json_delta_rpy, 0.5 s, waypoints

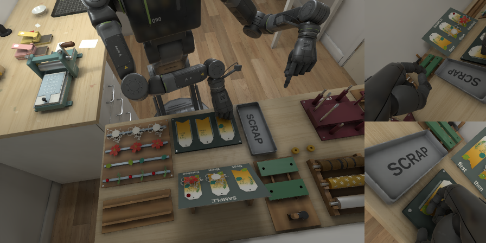R 369 140 4, -8 0 -100, 99 9 -8, 15, tips 17 25 106, 17 67 106, 6 43 74, -10 41 66, -22 39 59. L 391 384 163, 23 -16 -96, -80 54 -28, 0, tips 33 -78 94, 29 -110 122, 6 -40 64, -10 -38 59, -22 -38 55. Base. Camera 786 -104 747, -50 6 -86, 28 96 -9

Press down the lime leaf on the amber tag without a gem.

{"right": {"position": {"x": -0.8, "y": -1.0, "z": 1.5}, "rotation": {"roll": -0.2, "pitch": 0.5, "yaw": 0.1}, "grip": 0.14, "thumb": {"thumb_x": 0.0, "thumb_y": 3.0, "thumb_z": 0.0}, "index": {"index_x": -0.1, "index_y": -1.1, "index_z": 2.4}, "middle": {"middle_x": 0.0, "middle_y": 0.0, "middle_z": 0.1}, "ring": {"ring_x": -0.1, "ring_y": 0.1, "ring_z": 0.2}, "little": {"little_x": 0.3, "little_y": 0.0, "little_z": 0.0}}, "left": {"position": {"x": 0.2, "y": 0.2, "z": -0.2}, "rotation": {"roll": 0.0, "pitch": 0.1, "yaw": 0.0}, "thumb": {"thumb_x": 0.0, "thumb_y": 0.1, "thumb_z": 0.0}, "index": {"index_x": 0.2, "index_y": 0.4, "index_z": -0.3}, "middle": {"middle_x": 0.0, "middle_y": 0.1, "middle_z": 0.2}, "ring": {"ring_x": 0.0, "ring_y": -0.1, "ring_z": 0.0}, "little": {"little_x": 0.2, "little_y": -0.1, "little_z": 0.0}}, "base": {"forward": 0.1, "left": 0.0, "turn_left": 0.0}}
